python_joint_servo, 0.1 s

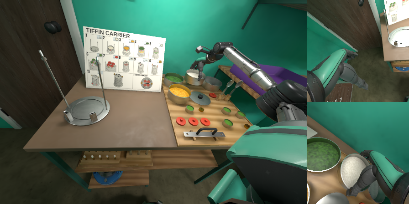R joints 88 82 -62 63 76 -62 11, 546 -682 96, 0 1 -100, 87 -49 -1, 96, tips 16 -21 118, 22 116 118, 4 115 120, -13 112 119, -28 105 102. L joints 105 72 -53 127 83 -98 51, 459 243 247, 0 0 -100, -100 0 0, 96, tips 15 12 123, 21 -106 124, 4 -106 125, -13 -107 122, -28 -104 102. Torso joints 148. Base. Head -35 29. Camera 186 -53 392, 56 -50 -66, -56 -82 15
right.servo_j([1.532, 1.424, -1.083, 1.097, 1.334, -1.091, 0.189])
right.gripper.move(0.096)
right.move_thumb(0.016, -0.021, 0.118)
right.move_index(0.022, 0.116, 0.118)
right.move_middle(0.004, 0.115, 0.120)
right.move_ring(-0.013, 0.112, 0.119)
right.move_little(-0.028, 0.105, 0.102)
left.servo_j([1.840, 1.259, -0.931, 2.212, 1.441, -1.703, 0.884])
left.gripper.move(0.096)
left.move_thumb(0.015, 0.012, 0.123)
left.move_index(0.021, -0.106, 0.124)
left.move_middle(0.004, -0.106, 0.125)
left.move_ring(-0.013, -0.107, 0.122)
left.move_little(-0.028, -0.104, 0.102)
torso.move(0.148)
base.move(0.000, 0.000, 0.000)
head.move(-0.613, 0.513)

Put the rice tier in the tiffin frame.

right.servo_j([1.617, 1.409, -1.023, 1.156, 1.257, -1.239, 0.231])
right.move_thumb(0.014, -0.007, 0.122)
right.move_index(0.021, 0.104, 0.123)
right.move_middle(0.004, 0.108, 0.122)
right.move_ring(-0.012, 0.107, 0.120)
right.move_little(-0.028, 0.107, 0.100)
left.servo_j([1.838, 1.260, -0.932, 2.212, 1.441, -1.701, 0.884])
head.move(-0.611, 0.513)
